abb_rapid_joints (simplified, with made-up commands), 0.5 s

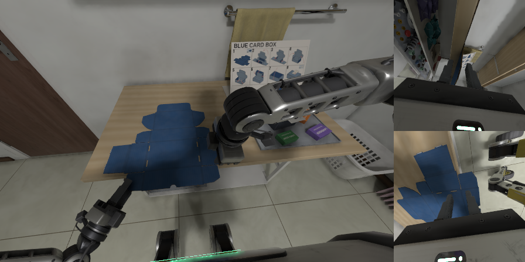R joints 93 39 -101 134 74 -79 8, 325 -90 120, 19 8 -98, -98 1 -19, 30. L joints 29 65 -112 109 -99 -71 52, 304 208 1, 88 -47 1, -1 0 100, 30. Torso joints 363. Base. Head -6 49. Camera 118 -8 473, 66 -6 -75, -10 -100 0
T_ROB_R: MoveAbsJ [93.1,38.7,-100.8,134.3,73.9,-78.5,7.5], v10, fine, tool0;
T_ROB_R: g_MoveTo 30.0;
T_ROB_L: MoveAbsJ [29.5,64.8,-112.3,109.1,-99.0,-71.5,51.8], v10, fine, tool0;
T_ROB_L: g_MoveTo 30.0;
Set_torso [362.9];
Set_base [0.0,0.0,0.0];
Set_head [-5.7,48.8];

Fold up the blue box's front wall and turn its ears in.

T_ROB_L: MoveAbsJ [29.7,65.0,-112.3,109.3,-98.7,-70.8,52.0], v10, fine, tool0;
T_ROB_L: g_MoveTo 0.0;
